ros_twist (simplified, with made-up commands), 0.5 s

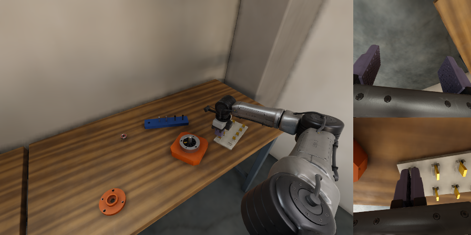R 128 -717 907, 0 0 -100, -42 -91 0, 3. L 517 82 1158, 0 0 -100, 0 -100 0, 94. Base. Head -75 40. Camera 182 -82 1516, 20 -74 -65, -97 -26 0

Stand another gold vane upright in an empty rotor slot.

right_twist: {linear: {x: 0.097, y: 0.090, z: 0.096}, angular: {x: 0.01, y: 0.00, z: 0.99}}
right_gripper: {position: 0.000}
left_twist: {linear: {x: 0.000, y: 0.000, z: 0.000}, angular: {x: 0.00, y: 0.00, z: 0.00}}
left_gripper: {position: 0.094}
cmd_vel: {linear: {x: 0.000, y: 0.000}, angular: {z: 0.000}}
head: {pan: 0.00, tilt: 0.00}
